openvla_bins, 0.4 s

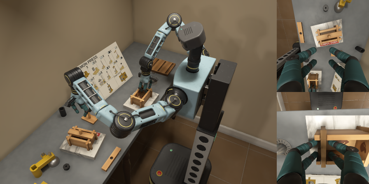R 49 -20 1567, 0 75 66, -50 57 -65, 26, tips 18 -21 131, 19 21 130, -19 21 131, -19 -20 131. L -280 94 1148, 2 74 67, -87 -32 37, 31, tips 19 24 131, 19 -24 131, -19 -24 131, -19 24 131. Base. Camera 1113, -1 -74 -67

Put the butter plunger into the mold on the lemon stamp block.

129 90 102 128 128 128 58 128 128 128 128 128 128 128 128 128 128 128 128 126 117 189 128 128 128 72 128 128 128 128 128 128 128 128 128 128 128 128 128 128 128
